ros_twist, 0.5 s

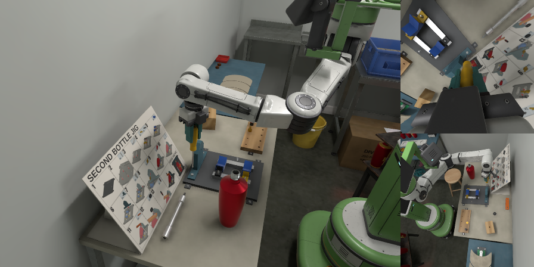R 772 294 207, -1 0 -100, 51 86 -1, 27. Base. Camera 530 1092 797, 22 -79 -57, -96 -29 4

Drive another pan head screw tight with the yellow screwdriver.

twist: {linear: {x: 0.001, y: 0.001, z: -0.037}, angular: {x: -0.01, y: 0.00, z: 0.03}}
gripper: {position: 0.000}
cmd_vel: {linear: {x: 0.000, y: 0.000}, angular: {z: 0.000}}
